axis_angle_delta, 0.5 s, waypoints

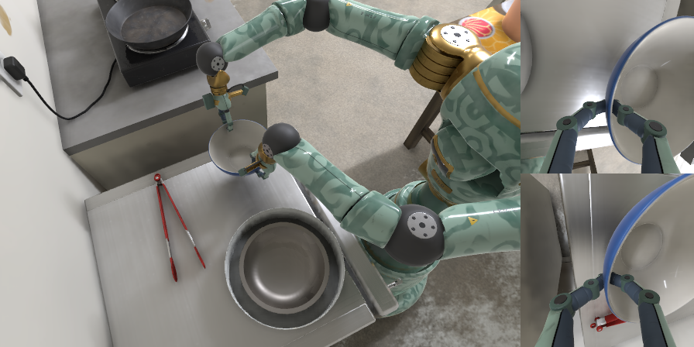R 443 -343 952, 6 32 -95, -9 95 31, 0, tips 0 -3 94, 0 4 96. L 428 -203 953, 19 -31 -93, 9 -94 33, 0, tips 0 6 95, 0 -2 95. Camera 541 127 1570, -16 -45 -88, -91 42 -4

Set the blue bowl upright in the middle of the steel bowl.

right position: 0.8 15.1 3.8; rotation: -0.11 0.14 -0.98 2.2; thumb: 0.0 2.2 -1.8; index: 0.0 -3.4 -3.7
left position: 1.3 15.2 3.7; rotation: 0.03 0.00 -1.00 2.2; thumb: 0.0 -2.6 -2.2; index: 0.0 3.0 -3.1
